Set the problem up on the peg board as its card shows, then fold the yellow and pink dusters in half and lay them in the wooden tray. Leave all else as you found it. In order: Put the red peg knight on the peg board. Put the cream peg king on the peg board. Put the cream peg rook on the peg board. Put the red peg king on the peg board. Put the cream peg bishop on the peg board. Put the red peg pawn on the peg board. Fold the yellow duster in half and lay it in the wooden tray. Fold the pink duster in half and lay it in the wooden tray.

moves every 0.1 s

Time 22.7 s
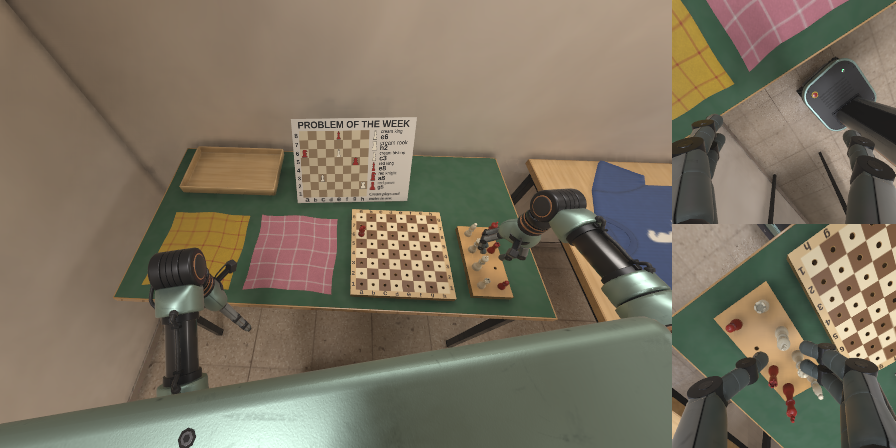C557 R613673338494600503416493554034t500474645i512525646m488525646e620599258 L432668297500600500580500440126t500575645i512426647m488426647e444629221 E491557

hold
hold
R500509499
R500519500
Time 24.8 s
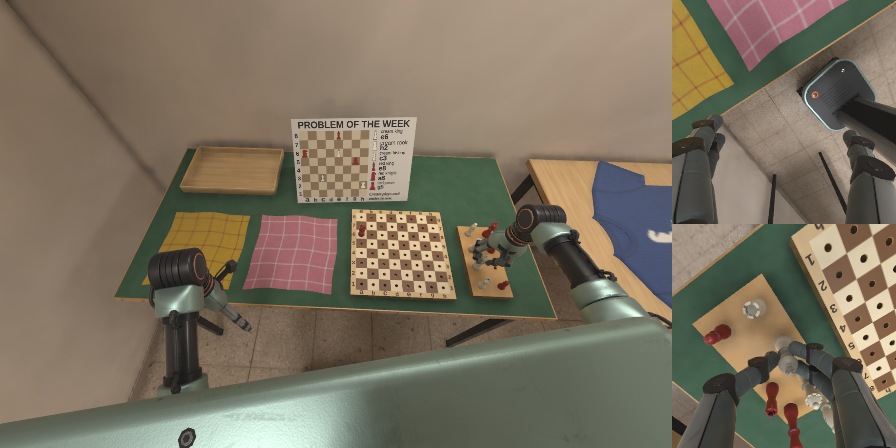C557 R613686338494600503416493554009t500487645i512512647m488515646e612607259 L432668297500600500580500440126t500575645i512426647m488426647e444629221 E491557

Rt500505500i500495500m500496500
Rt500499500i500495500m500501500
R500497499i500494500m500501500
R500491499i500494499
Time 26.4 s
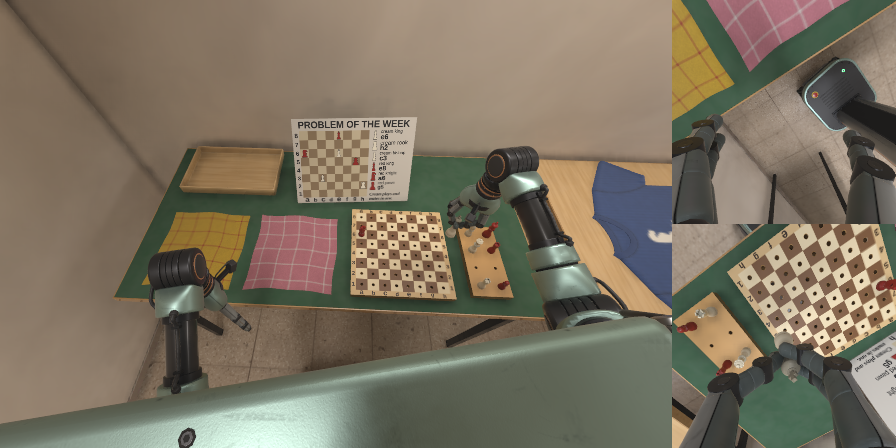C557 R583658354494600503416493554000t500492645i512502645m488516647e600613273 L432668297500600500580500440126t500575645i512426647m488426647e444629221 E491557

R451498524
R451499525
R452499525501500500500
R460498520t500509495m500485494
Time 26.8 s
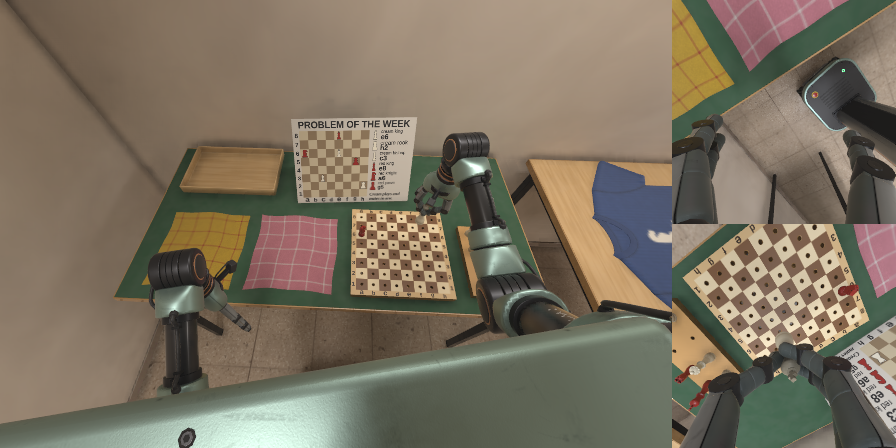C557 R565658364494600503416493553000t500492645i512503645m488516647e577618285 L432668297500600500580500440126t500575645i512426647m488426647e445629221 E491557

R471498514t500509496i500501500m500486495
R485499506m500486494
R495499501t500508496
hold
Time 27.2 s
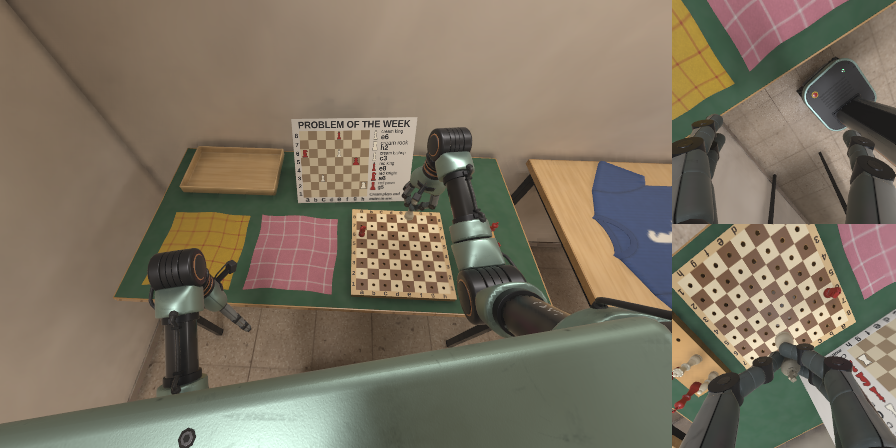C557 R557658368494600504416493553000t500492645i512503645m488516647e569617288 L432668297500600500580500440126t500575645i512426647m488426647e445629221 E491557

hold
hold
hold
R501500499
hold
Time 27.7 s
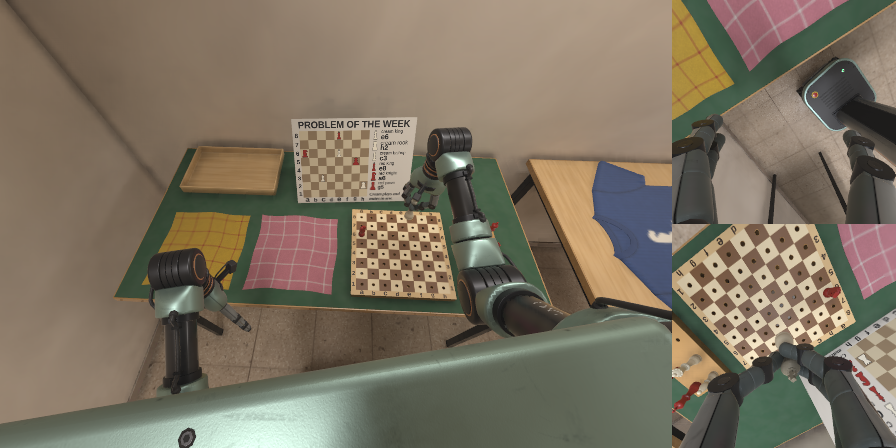C557 R558658368494600504416493553000t500492645i512503645m488516647e569617288 L432668297500600500580500440126t500575645i512426647m488426647e445629221 E491557

hold
hold
R502506496503500499500
R503516494506500498500i500502501m500485494
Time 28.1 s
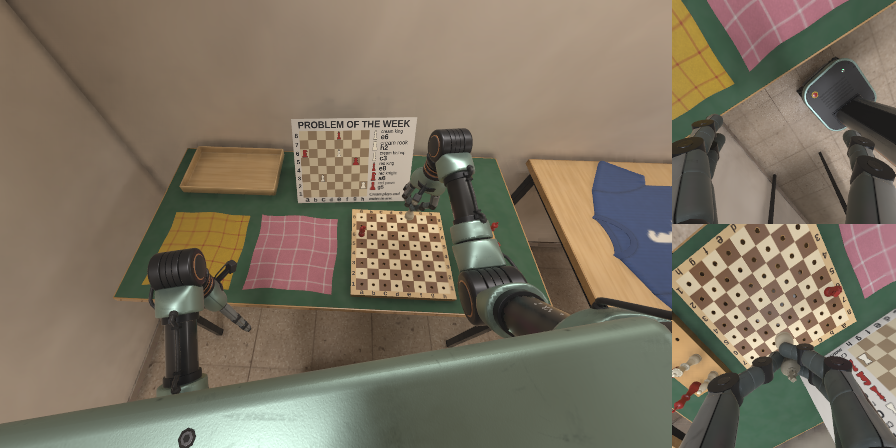C557 R558659367494600505416492553000t500492645i512503645m488516647e570618287 L432668297500600500580500440126t500575645i512426647m488426647e445629221 E491557

R504527493508500497500
R503534494507500498500
R502537496504500499500
R500534498
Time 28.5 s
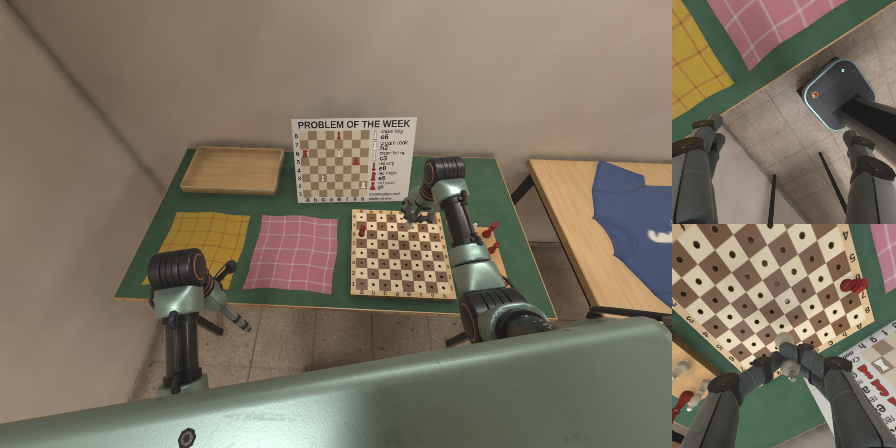C557 R559673366497599514416490553001t500492645i512503645m488515647e570622279 L432667297500600500580500440126t500575645i512426647m488426647e444629221 E491557

R500526499t500510495i500501500m500484493
R500517499t500512495i500499500m500483493
R500509499t500510496i500501501m500484493
R500504499t500508496i500502501m500485493
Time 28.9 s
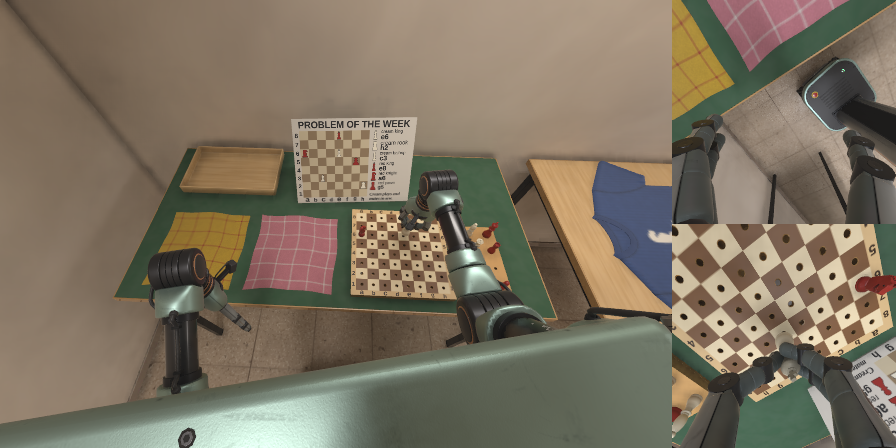C557 R560681366497599514416490553000t500492645i512503645m488515646e569622278 L432668297500600500580500440126t500575645i512426647m488426647e444629221 E491557

hold
Rt500508496
Rm500485494
hold
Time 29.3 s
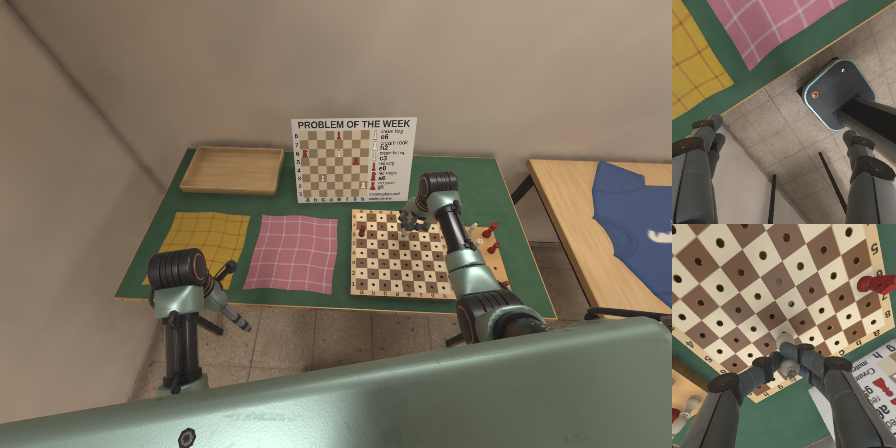C557 R560682366497599514416490553001t500491645i512503645m488515646e569622278 L432668297500600500580500440126t500575645i512426647m488426647e444629221 E491557

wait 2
R499500498
R498501497
R498503496
R499503497
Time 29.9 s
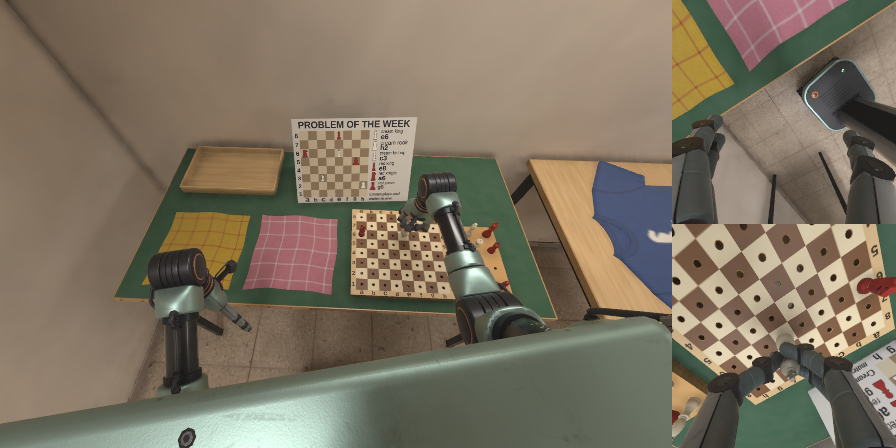C557 R559683365497599514416490553001t500491645i512503645m488515646e568623278 L432668297500600500580500440126t500575645i512426647m488426647e444629221 E491557

R499504498
R500504499
R500504500
R500504500
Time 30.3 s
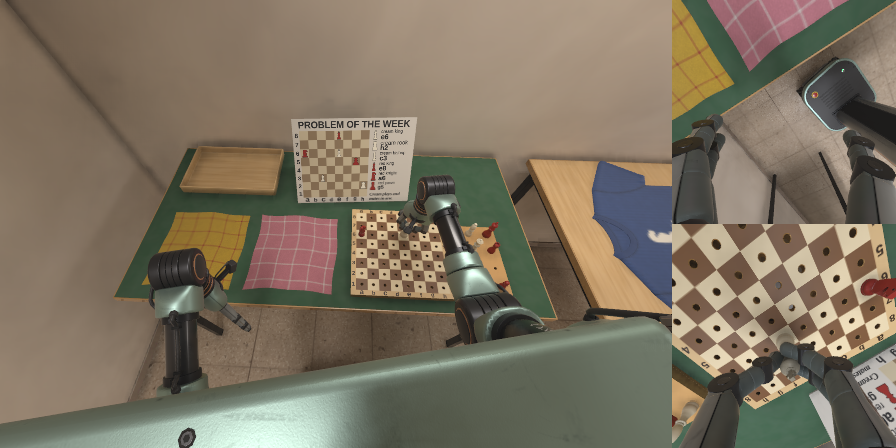C557 R559685365497599514416490553001t500491645i512504645m488515646e568623278 L432668297500600500580500440126t500575645i512426647m488426647e444629221 E491557

R500504499
R500504499
R500504499
hold
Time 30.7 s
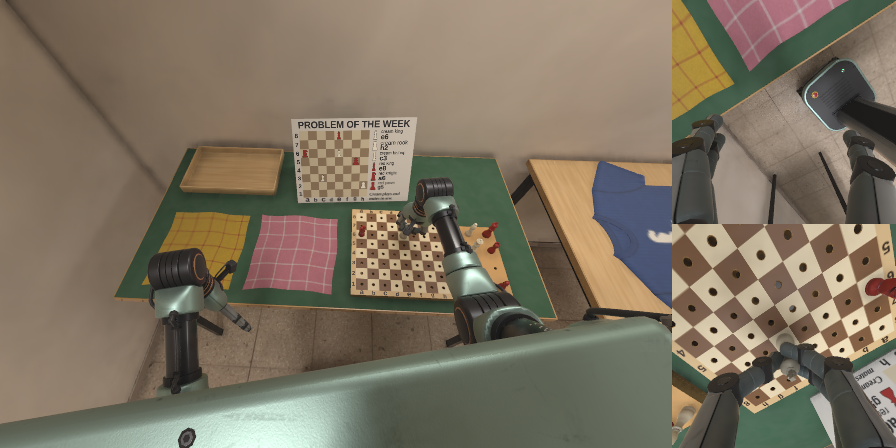C557 R559687365497599514416490553001t500492645i512504645m488515646e567623278 L432668297500600500580500440126t500575645i512426647m488426647e444629221 E491557

hold
R500499498t500507497m500488496
Rt500503499i500501500m500495498
R500498499t500499500m500501500
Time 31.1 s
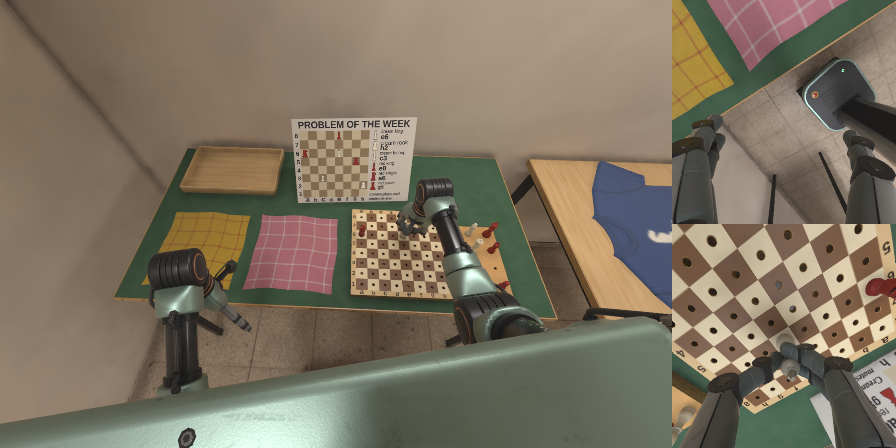C557 R559687365497599514416490553001t500491645i512504645m488515646e567623278 L432668297500600500580500440126t500575645i512426647m488426647e445629221 E491557

R500496499t500498500i500502500m500502500
R500491499t500497500i500504500m500503500
R500485499t500496500i500505500m500503500
R501475499t500487500i500519501m500511500
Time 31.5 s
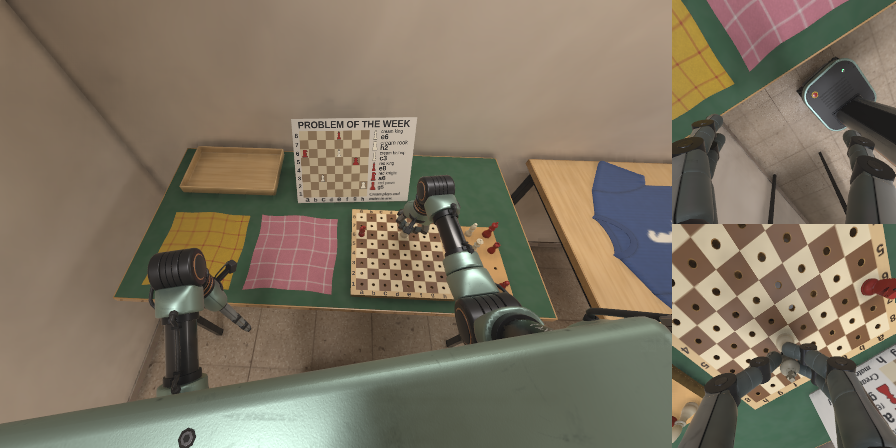C557 R559684365497599514416490553007t500488645i512507645m488519646e568623277 L432668297500600500580500440126t500575645i512426647m488426647e444629221 E491557

R505469498t500486500i500518501m500512500
R520471496497499501500i500515501m500509500
R535481494493498502500m500502500
R537490494492498502500m500497500
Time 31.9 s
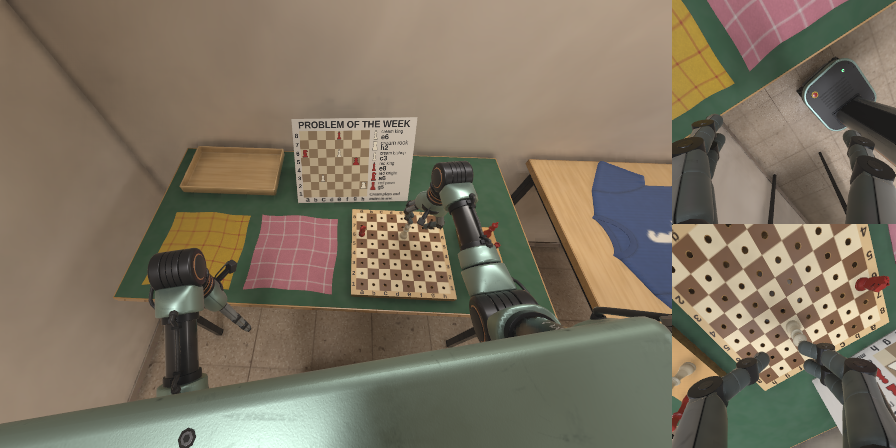C557 R567673364496599510415491552035t500475645i512524646m488529647e576621279 L432668297500600500580500440126t500575645i512426647m488426647e445629221 E491557

R530496495493498502500t500499501m500496500
R515499497
R505499498
Rm500499500
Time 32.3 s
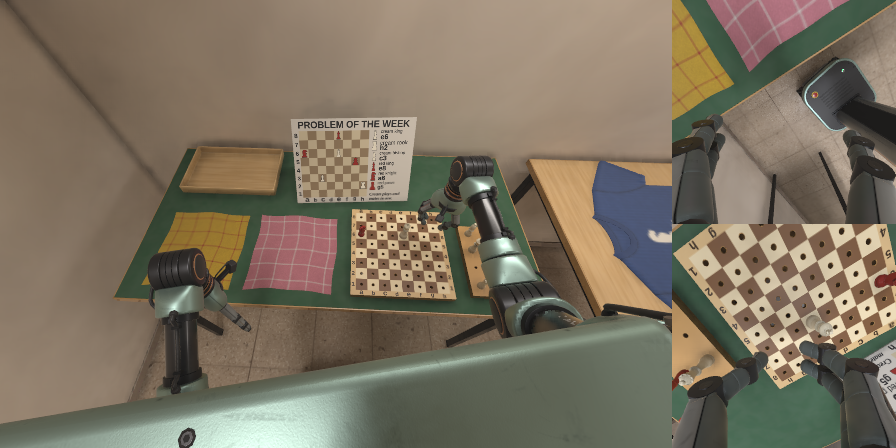C557 R574673362494600504414493551034t500474646i512525646m488526647e582618281 L432668297500600500580500440126t500575645i512426647m488426647e444629221 E491557

hold
R499499499
hold
hold
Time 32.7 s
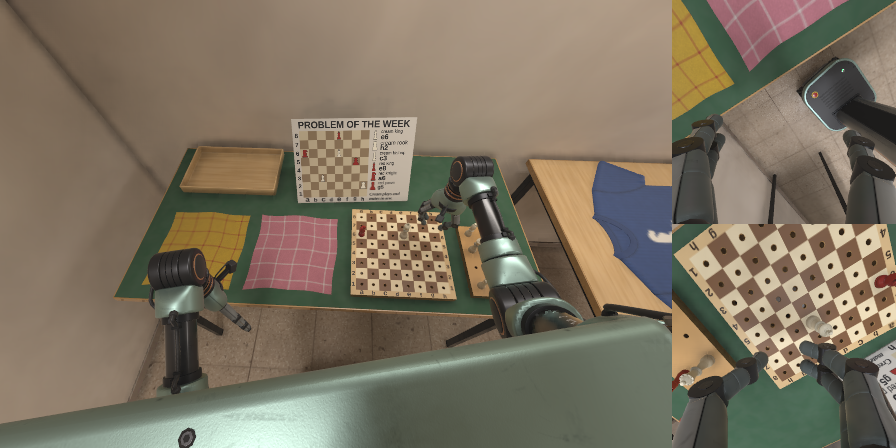C557 R574673362494600504414493551034t500474646i512525646m488525647e582618281 L432668297500600500580500440126t500575645i512426647m488426647e444629221 E491557

R499499499
hold
hold
hold
B499500496
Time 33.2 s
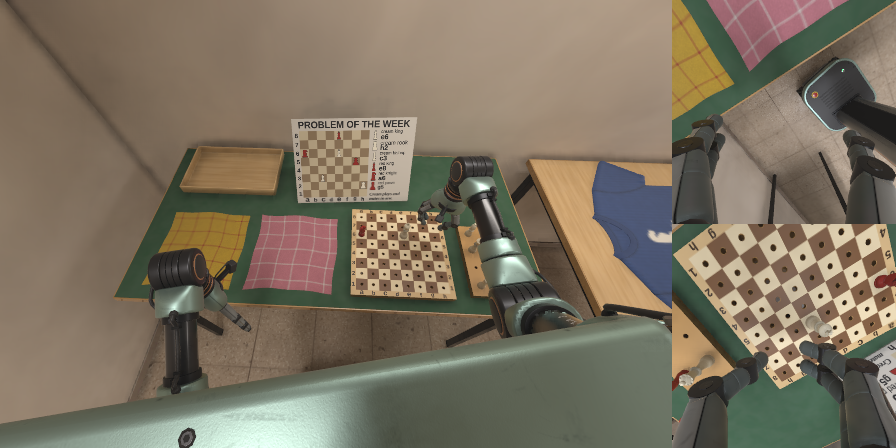C557 R574673362494600504414493551034t500474646i512525646m488525647e582618281 L432668297500600500580500440126t500575645i512426647m488426647e444629221 E491557

B495500483
B489501465
B484501449
B481501440
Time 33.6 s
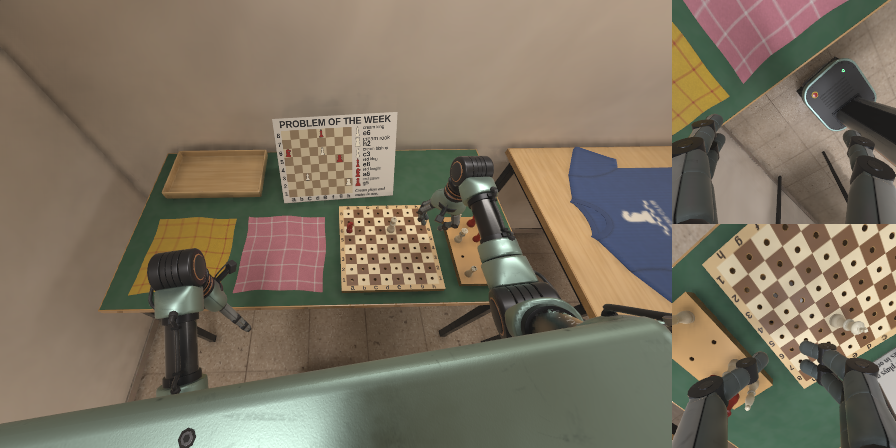C557 R575673362494600503414493551034t500474646i512525646m488525647e582618279 L432668296500600499580500440126t500575645i512426647m488426647e445629219 E491557

B479501435
B480501438
B484501447
B489501463
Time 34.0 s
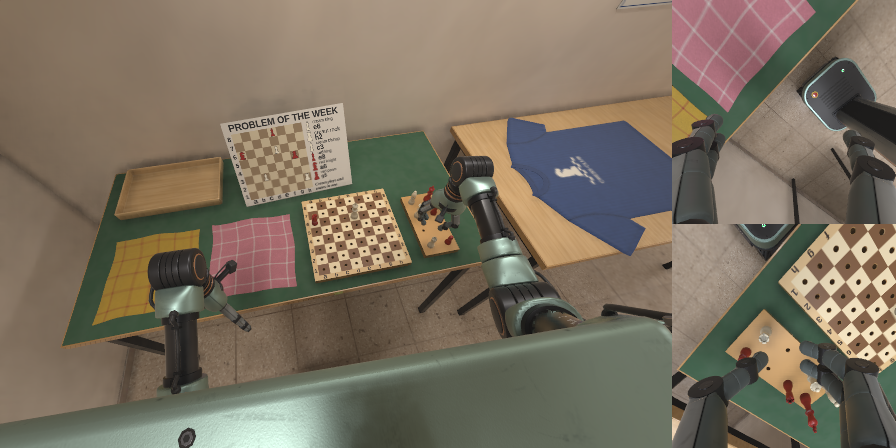C557 R574673363494600504414493551034t500474646i512525646m488525647e581618282 L432667297500600500580500440126t500575645i512426647m488426647e444629222 E491557

B495501482
hold
hold
hold
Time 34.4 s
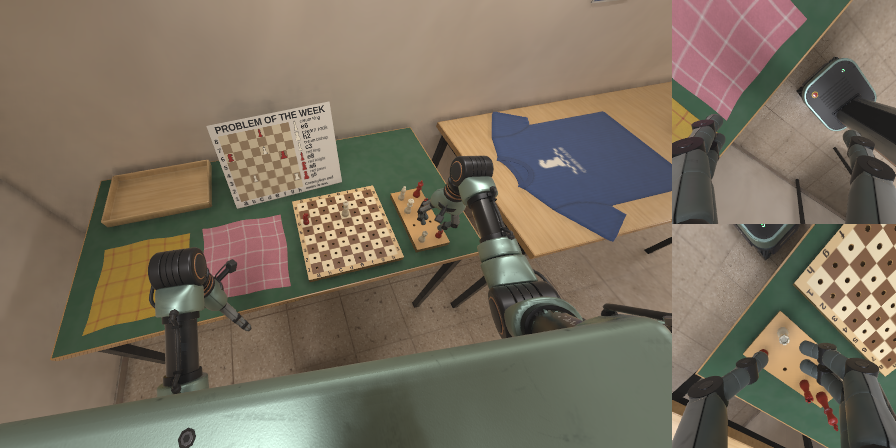C557 R574673363494600504414493551034t500474646i512525646m488525647e582618281 L432668297500600500580500440126t500575645i512426647m488426647e444629222 E491557

hold
hold
hold
hold
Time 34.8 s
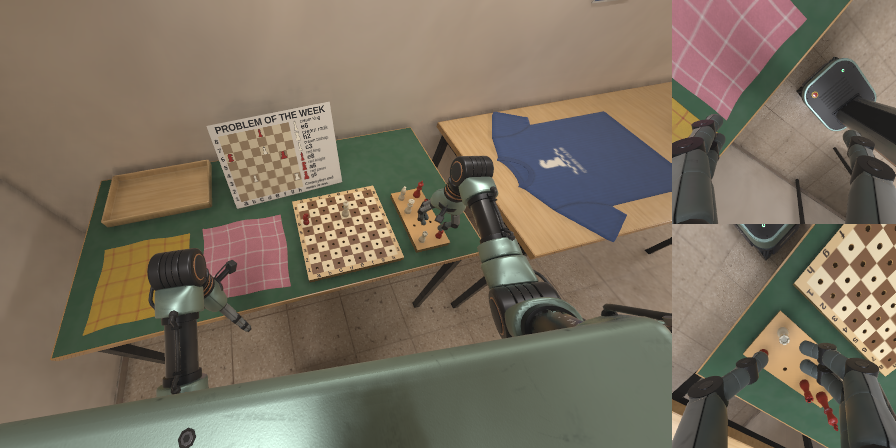C557 R574673362494600504414493551034t500474646i512525646m488525647e582618281 L432667297500600500580500440126t500575645i512426647m488426647e444629221 E491557

hold
R499512500
R499524500
R500530499
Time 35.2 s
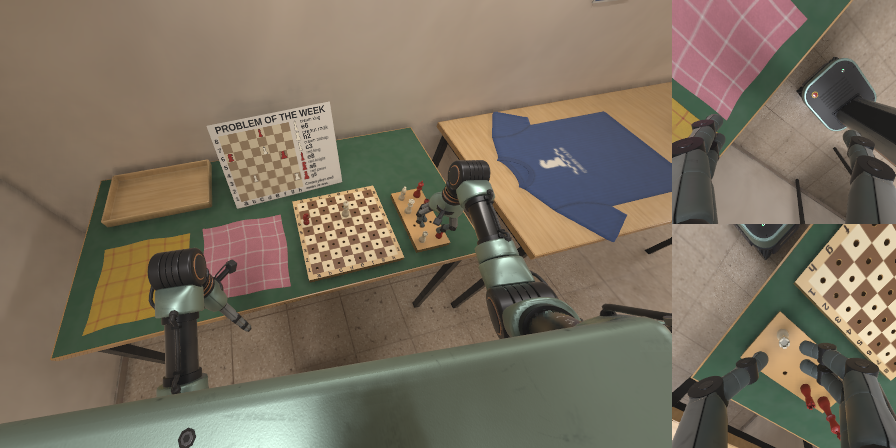C557 R574676362494600503414493551034t500474646i512525646m488525647e580618281 L432668297500600500580500440126t500575645i512426647m488426647e444629221 E491557

R500529499
R500524499
R500516499
R499508499
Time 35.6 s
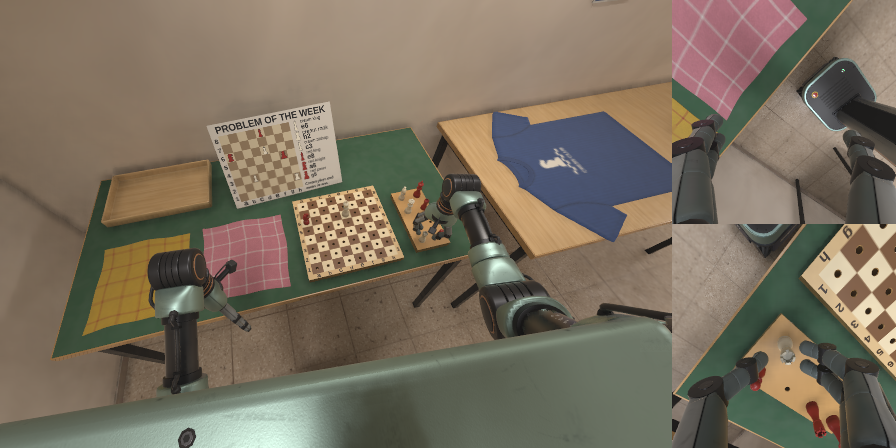C557 R574688363494600503414493551034t500474646i512525646m488525647e578619282 L432668297500600500580500440126t500575645i512426647m488426647e444629221 E491557

R499503499
hold
R500499499
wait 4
R500498499
hold
hold
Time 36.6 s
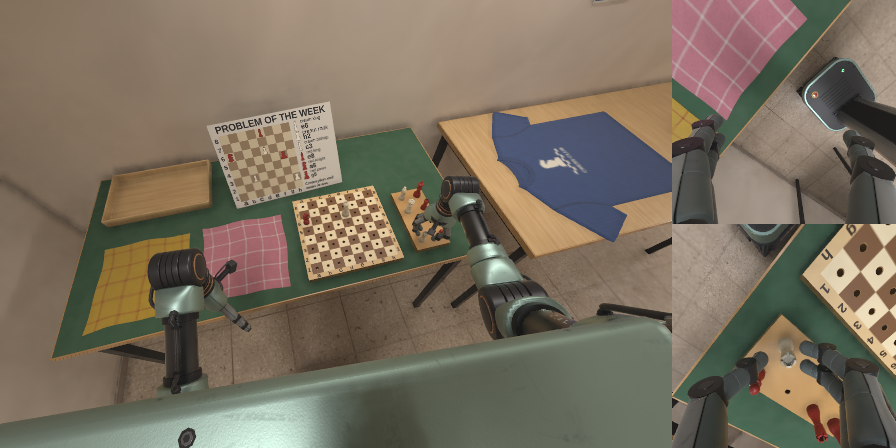C557 R574689363494600504414493551034t500474646i512525646m488525647e578619282 L432668297500600500580500440126t500575645i512426647m488426647e444629221 E491557

hold
R500499499t500506499i500496500m500495500
hold
Rt500506500m500495500
Rt500505500i500496500m500495500
Rt500504500i500496500m500495500
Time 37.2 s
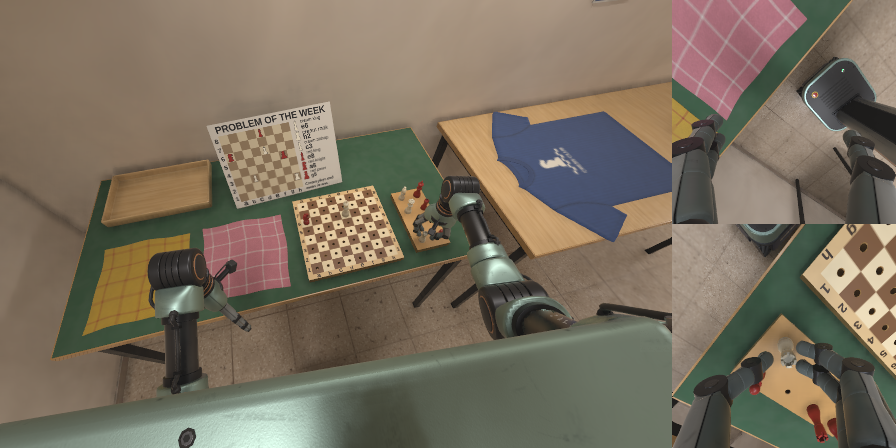C557 R575689363494600504414493551023t500480645i512521646m488520647e578619282 L432668297500600500580500440126t500575645i512426647m488426647e444629221 E491557

Rt500505500m500495500
Rt500505500i500496500m500495500
Rt500504500i500496500m500495500
Rt500505500i500496500m500495500
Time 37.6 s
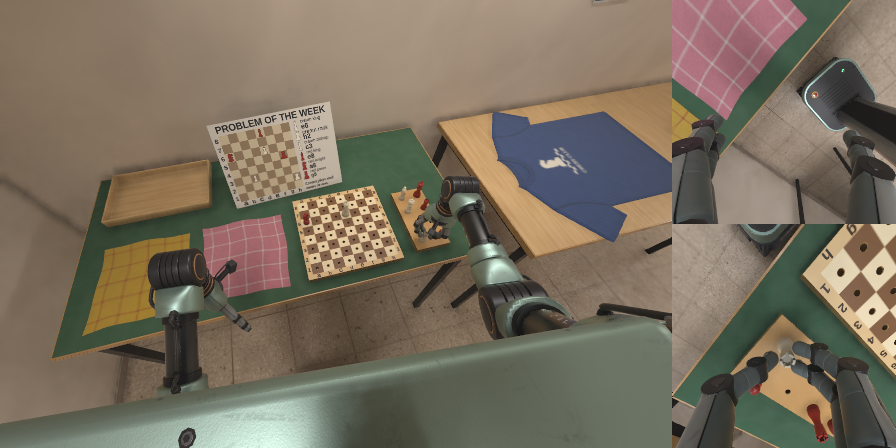C557 R575689363494600504414493551012t500486645i512516646m488514647e578619282 L432668297500600500580500440126t500575645i512426647m488426647e444629221 E491557

Rt500505500i500496500m500495500
Rt500499500i500496500m500499500
Rt500499500i500496501
R500495499t500504499i500499500m500496499
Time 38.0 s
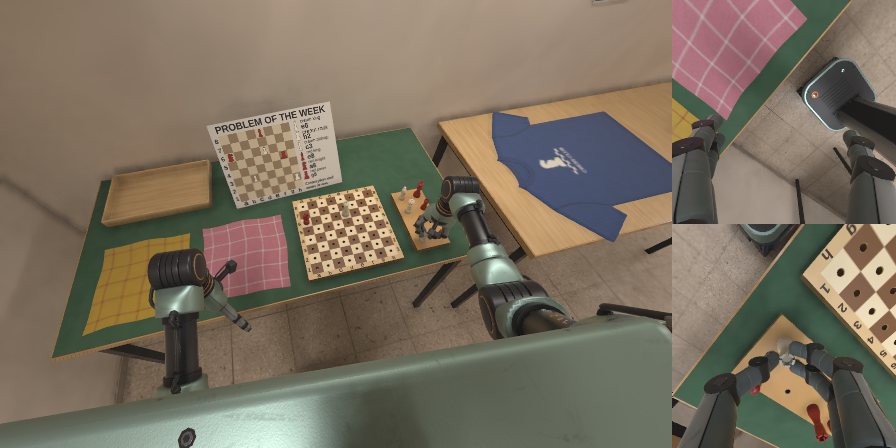C557 R575689363494600504414493551009t500486646i512513647m488513647e578619282 L432668297500600500580500440126t500575645i512426647m488426647e444629221 E491557

R500488499t500512496i500496498m500492497
R500481499t500515494i500494497m500490496
R500477498t500512494
R500470499t500511495i500492497m500489496
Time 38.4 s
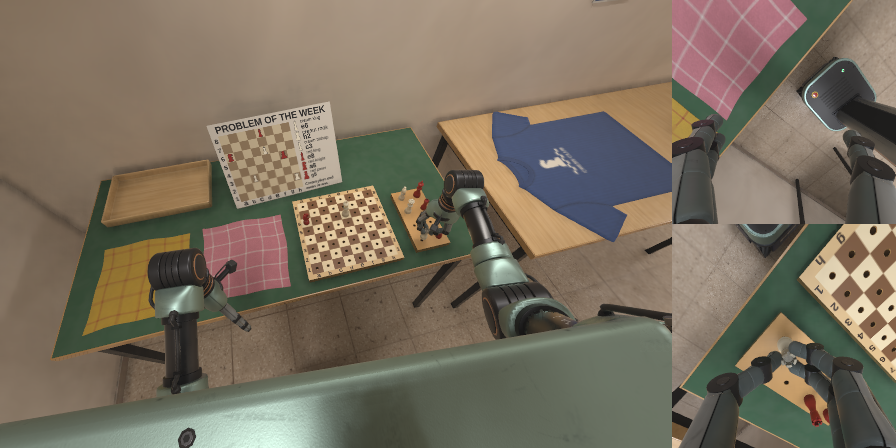C557 R575683362494600504414493551005t500490645i512513646m488512647e579619281 L432668297500600500580500440126t500575645i512426647m488426647e444629221 E491557

R500460499i500491496
R495454499
R486455499
R473467499t500512495i500490496m500489496
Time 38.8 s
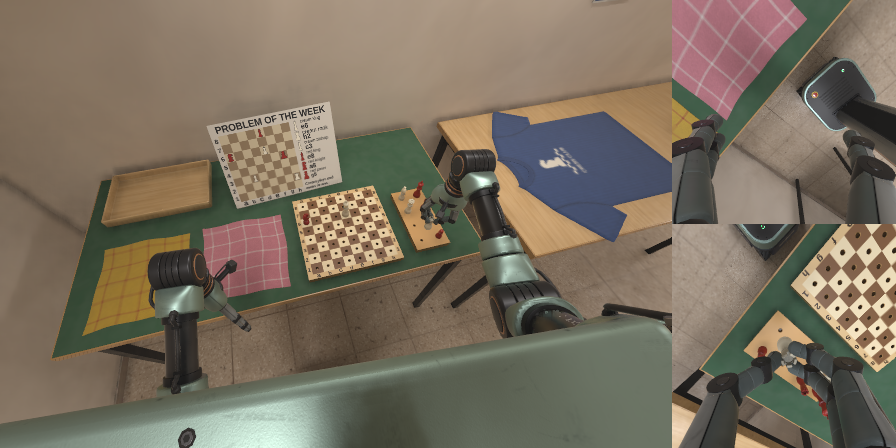C557 R572666362494600504414493551004t500490645i512513646m488511647e581618281 L432668297500600500580500440126t500575645i512426647m488426647e444629221 E491557

R459480499t500514493i500489495m500488495
R451493498499499500500t500512495i500490496m500489496
R450498498t500510496i500492497m500491497
R455499498
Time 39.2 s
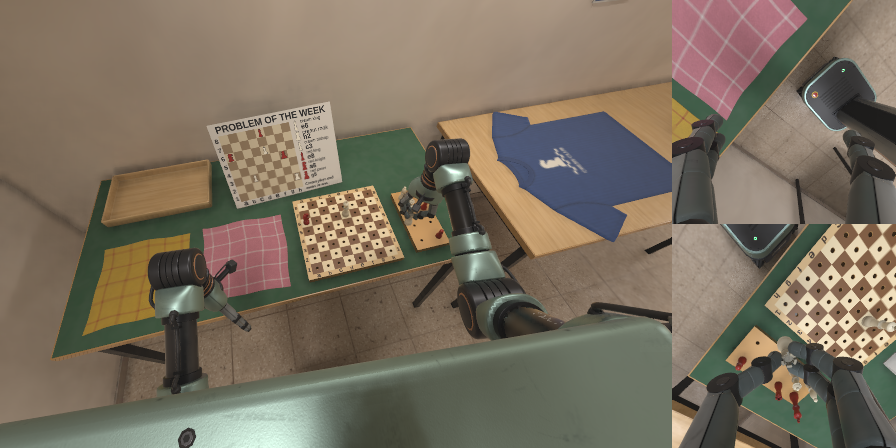C557 R554661362494600503414493550004t500490645i512513646m488511647e567620283 L432668297500600500580500440126t500575645i512426647m488426647e445629221 E491557

R466499499
R479499499m500491496
R492499499
hold
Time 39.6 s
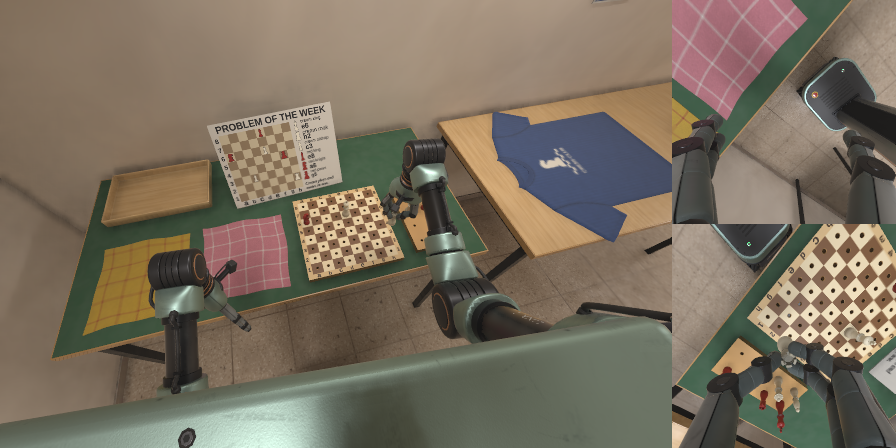C557 R544661362494600503414494550004t500490645i512513646m488510647e558621284 L432668297500600500580500440126t500575645i512426647m488426647e445629221 E491557

R500499499
hold
R500507498
R502520497501500501500
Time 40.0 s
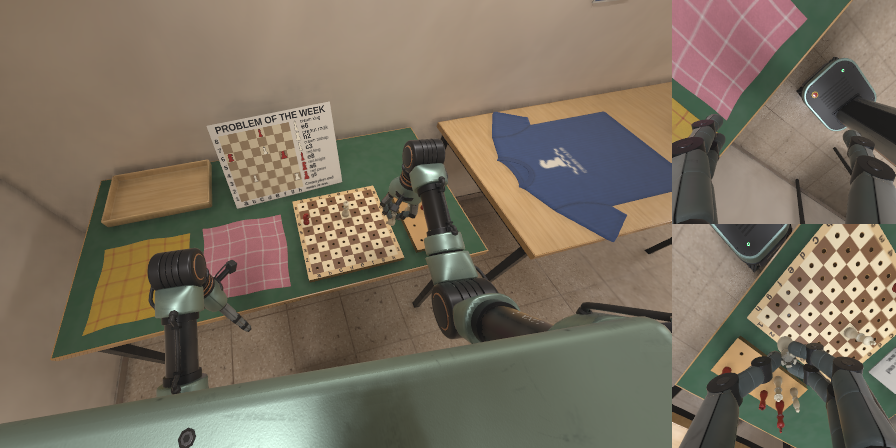C557 R544662362494600503414493550004t500490645i512513646m488510647e558621283 L432668297500600500580500440126t500575645i512426647m488426647e445629221 E491557

R503535497
R502545498
R501544499t500511495i500491496
R500533499t500513494i500490496m500490496
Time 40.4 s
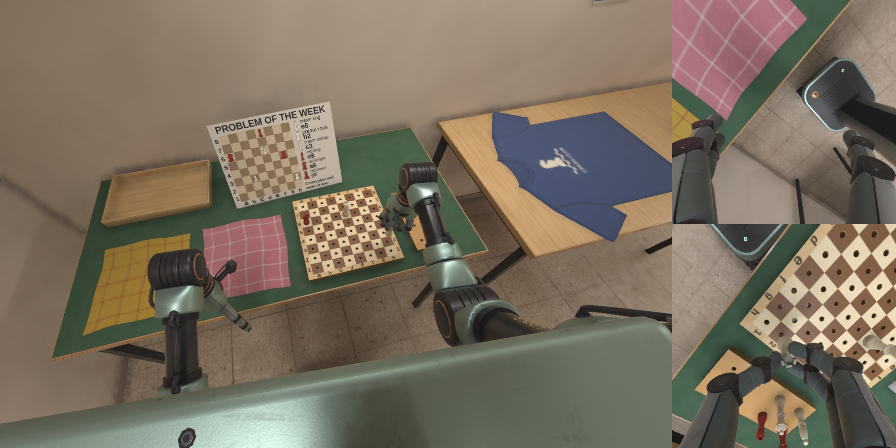C557 R544679362493600503414492550004t500490645i512513646m488510647e558622281 L432668297500600500580500440126t500575645i512426647m488426647e444629221 E491557

R500519499t500514493i500489495m500489495
R500509499t500515493i500488495m500488495
Rt500510496i500492497m500492497
hold
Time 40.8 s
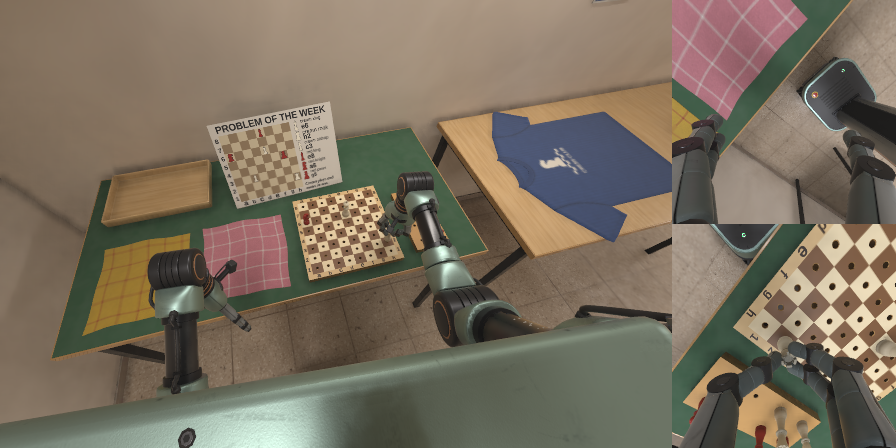C557 R545685362493600504414492550004t500490645i512512646m488510647e558622280 L432668297500600500580500440126t500575645i512426647m488426647e445629221 E491557

hold
R500500499
R501501499
R502501498
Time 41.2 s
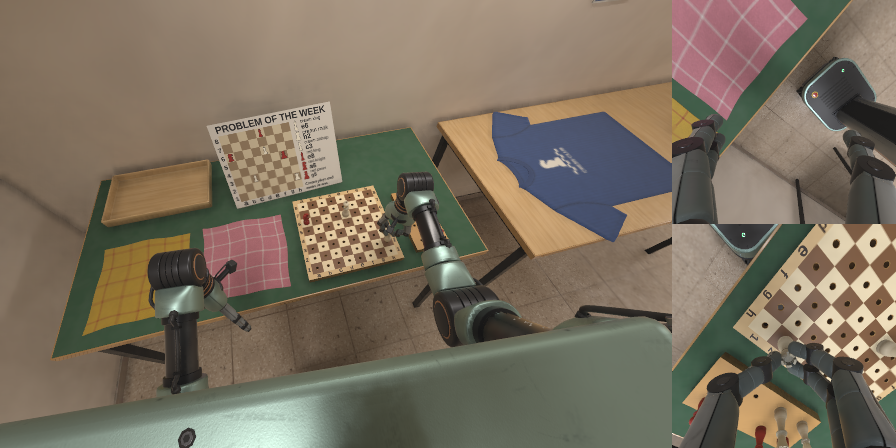C557 R545685362493600504414492550004t500490645i512512646m488510647e558622280 L432668297500600500580500440126t500575645i512426647m488426647e445629221 E491557

R502501498
R501502499
R501503499
R501503500
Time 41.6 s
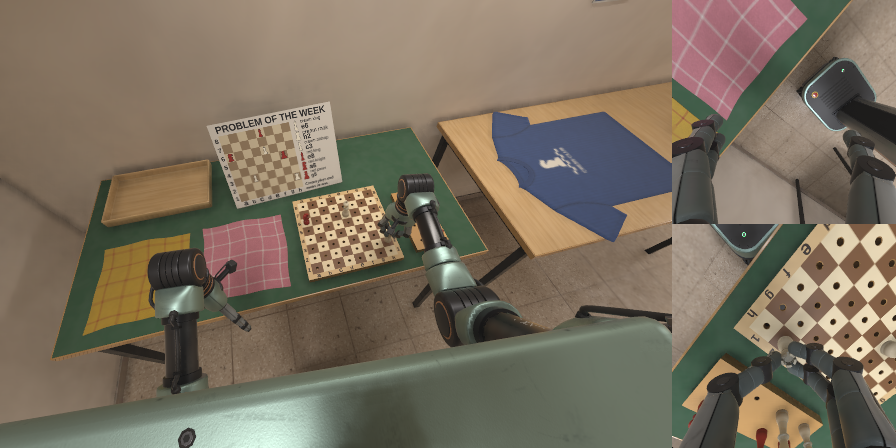C557 R545686361493600504414492550004t500490645i512512646m488510647e559622280 L432668297500600500580500440126t500575645i512426647m488426647e445629221 E491557

R500504500
R500504499
R500504498
R500505499
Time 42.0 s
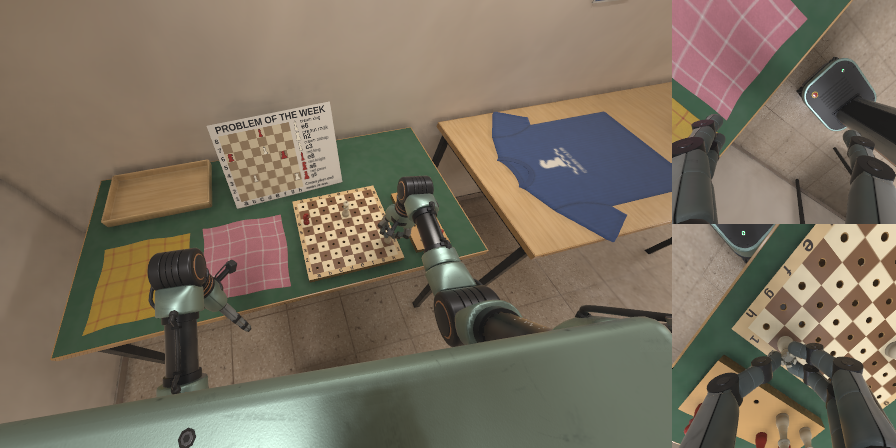C557 R545688361493600504414492550004t500490645i512512646m488510647e559622280 L432668297500600500580500440126t500575645i512426647m488426647e445629221 E491557

R500505499
R500503499
Rt500511495i500491496m500491496
R500499499t500513494i500489496m500489496
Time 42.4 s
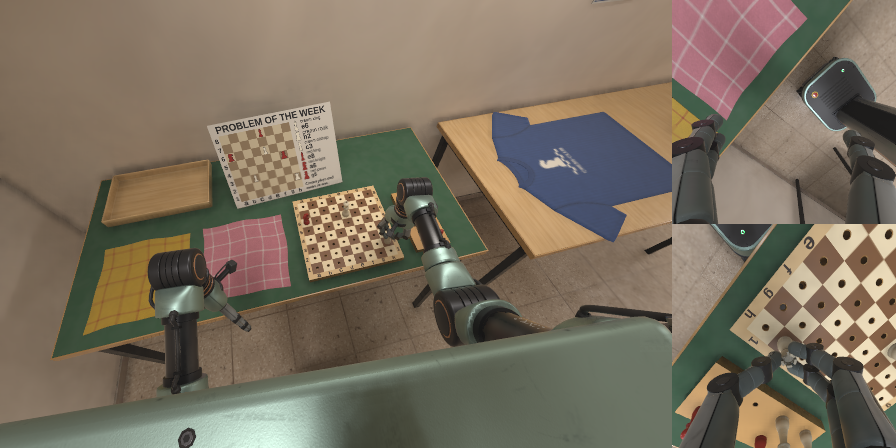C557 R545690362493600504414492550004t500490645i512513646m488510647e559622281 L432668297500600500580500440126t500575645i512426647m488426647e445629221 E491557

hold
hold
Rm500489495
hold
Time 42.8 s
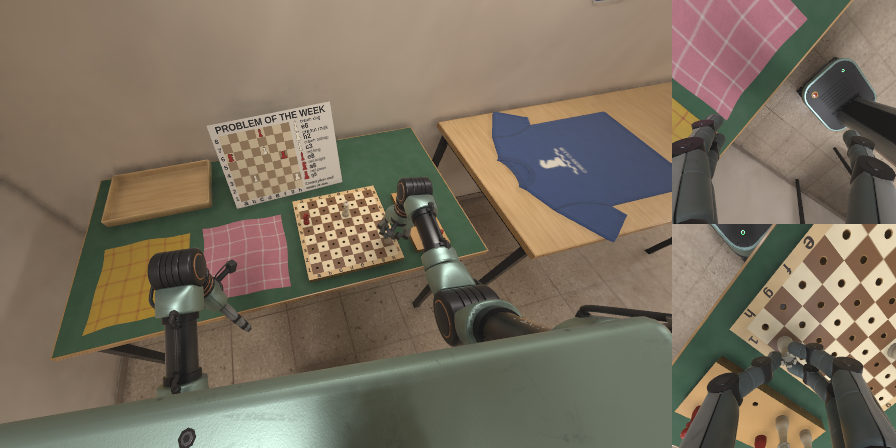C557 R545690362493600504414492550004t500490645i512512646m488510647e559622281 L432668297500600500580500440126t500575645i512426647m488426647e445629221 E491557

hold
Rt500508496i500493497m500494497
R500498499t500501500i500499500m500499500
Rt500499500i500501500m500501500
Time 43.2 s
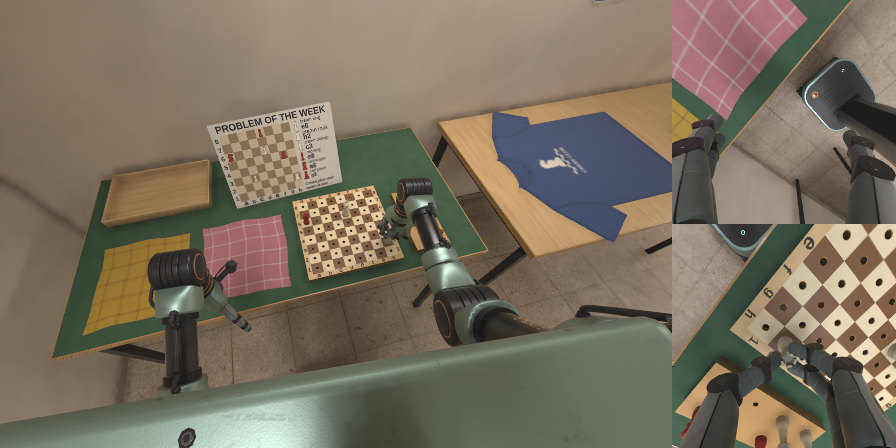C557 R545690362493600504414492550005t500490645i512513646m488511647e559622281 L432668297500600500580500440126t500575645i512426647m488426647e445629221 E491557

R500496499t500498500i500503500m500502500
R500491499t500497500i500504500m500504500
R500485499t500493500i500506500m500507500
R500475499t500484500i500514500m500515500
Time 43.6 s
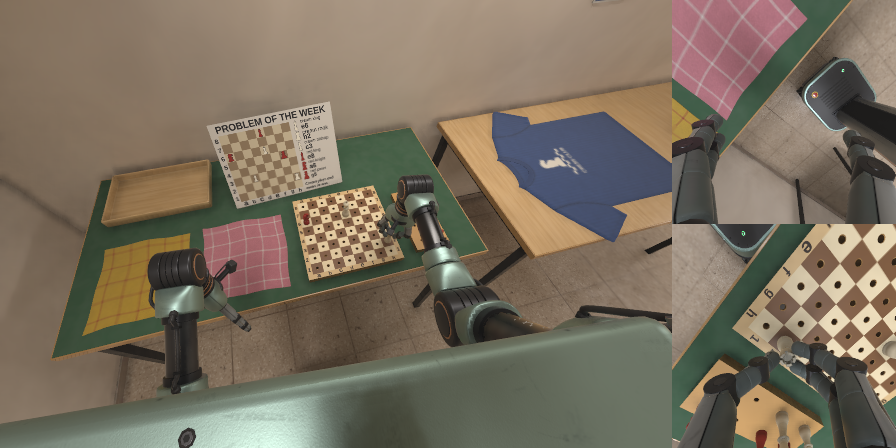C557 R545686361493600504414492550012t500486646i512517646m488514647e559622280 L432668297500600500580500440126t500575645i512426647m488426647e445629221 E491557

R503468500500501500500t500487500i500511500m500512500
R515468502500504500500t500492500i500505500m500508500
R530474505500507500500m500502500
R542485507500509500500
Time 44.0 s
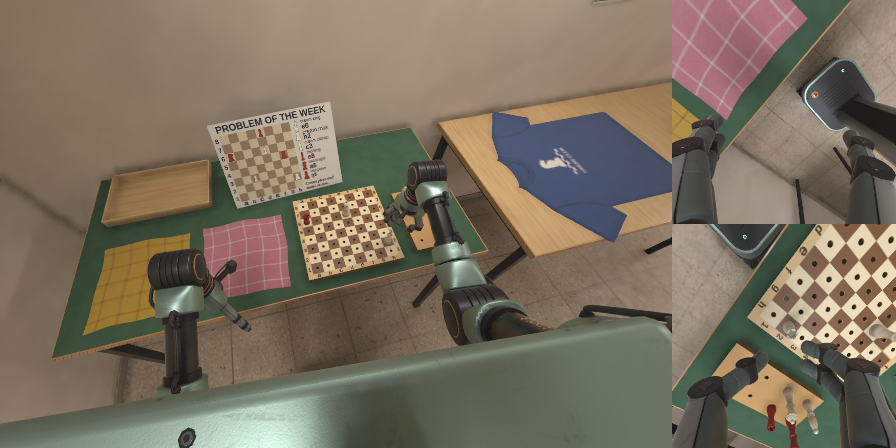C557 R549675362494600504416492553035t500474646i512526646m488525647e564622281 L432668297500600500580500440126t500575645i512426647m488426647e445629221 E491557

R550494509499511500500
R552499508499512500500
R551499508500512500500
R551499509500512499500
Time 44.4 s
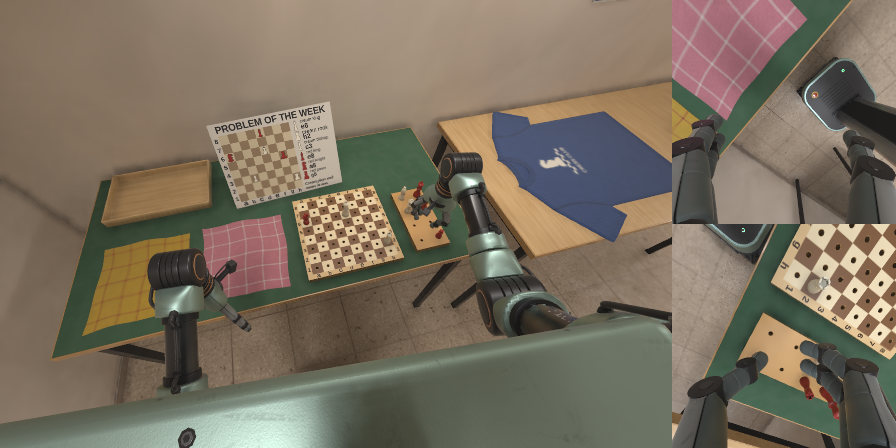C557 R572673367494600505427493568034t500474646i512525646m488525647e578617284 L432668297500600500580500440126t500575645i512426647m488426647e444629221 E491557

R550498508500512499500
R541498506500510500500
R529499504501506500500
R515499502501503499500
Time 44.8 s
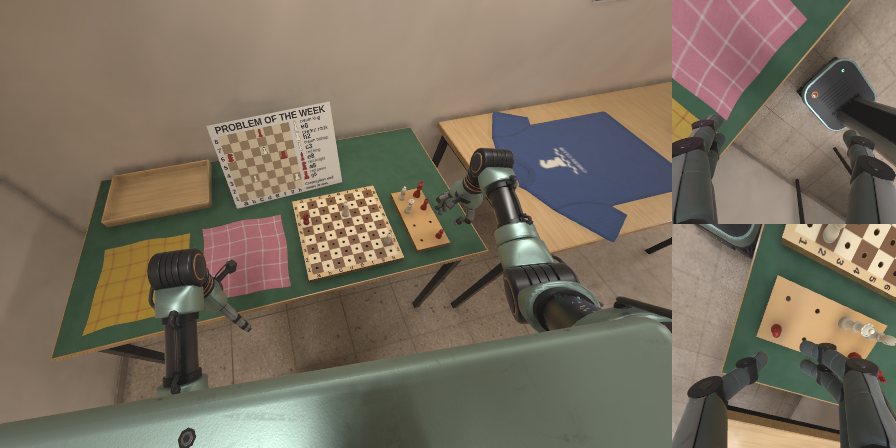C557 R590673370495600505437493577034t500474646i512525646m488525647e588612287 L432667297500600500580500440126t500575645i512426647m488426647e444629221 E491557

hold
R499498499
R499499499500500500500
hold
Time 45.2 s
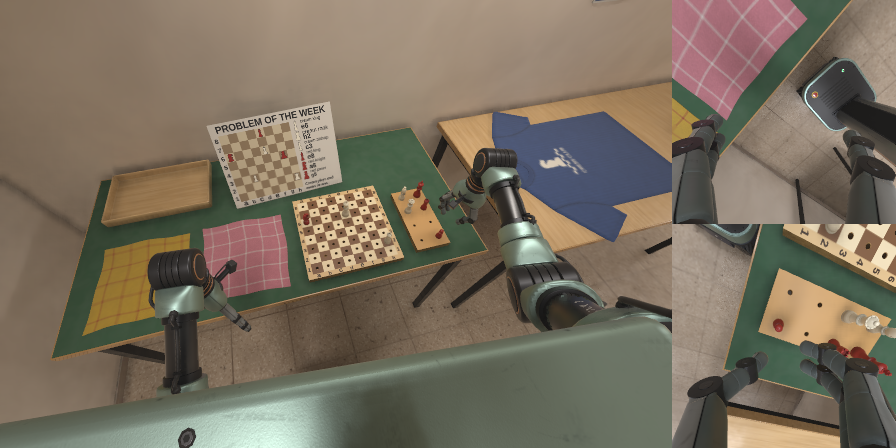C557 R591673370496600506438493578034t500474646i512525646m488525647e588612287 L432668297500600500580500440126t500575645i512426647m488426647e444629221 E491557

hold
B501500500
B508498504
B522494510
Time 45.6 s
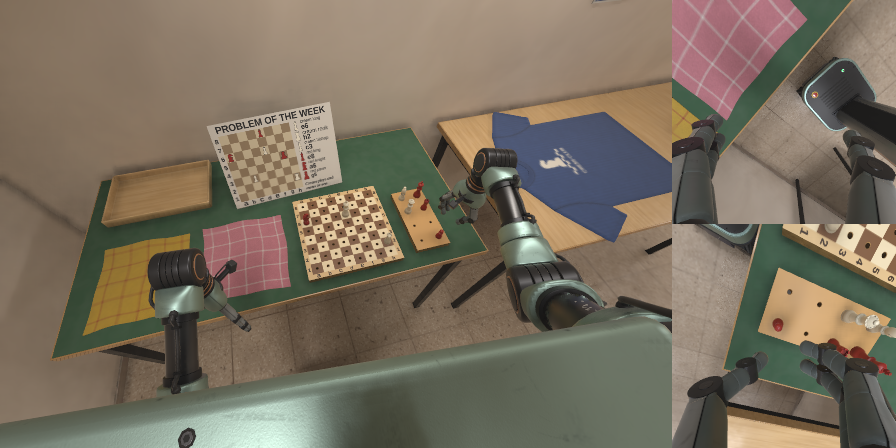C557 R591673370496600506438493578034t500474646i512525646m488525647e588612289 L432667297500600500580500440126t500575645i512426647m488426647e444629222 E491557

R499500501 B537491517
B547489522
B553487525
B550488523
